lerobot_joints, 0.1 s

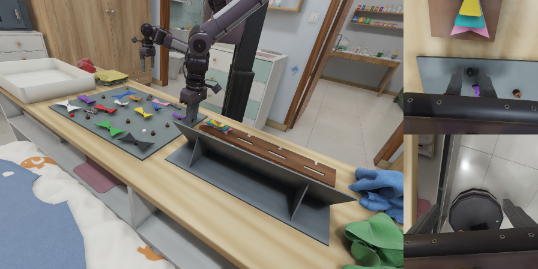R joints 5 0 -19 107 5 -112 30, 442 -110 835, 0 0 -100, -26 -96 0, 110. L joints 63 119 -110 128 -47 -13 55, 161 450 805, 0 0 -100, 58 81 0, 25. Torso joints 727. Base. Camera 184 1130 1157, -9 -84 -53, -99 3 12
{"right_j1.pos": 5.1, "right_j2.pos": 0.0, "right_j3.pos": -18.8, "right_j4.pos": 106.8, "right_j5.pos": 4.7, "right_j6.pos": -111.6, "right_j7.pos": 29.6, "right_grip.pos": 100, "left_j1.pos": 63.5, "left_j2.pos": 119.4, "left_j3.pos": -109.5, "left_j4.pos": 127.8, "left_j5.pos": -47.2, "left_j6.pos": -13.4, "left_j7.pos": 54.9, "left_grip.pos": 23, "t1.pos": 727.5, "forward.pos": 0.0, "left.pos": 0.0, "turn_left.pos": 0.0}

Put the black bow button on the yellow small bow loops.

{"right_j1.pos": 5.1, "right_j2.pos": 0.0, "right_j3.pos": -18.8, "right_j4.pos": 106.8, "right_j5.pos": 4.7, "right_j6.pos": -111.6, "right_j7.pos": 29.6, "right_grip.pos": 100, "left_j1.pos": 63.4, "left_j2.pos": 119.2, "left_j3.pos": -109.8, "left_j4.pos": 127.6, "left_j5.pos": -46.7, "left_j6.pos": -13.5, "left_j7.pos": 54.7, "left_grip.pos": 23, "t1.pos": 727.5, "forward.pos": 0.0, "left.pos": -0.3, "turn_left.pos": 0.0}
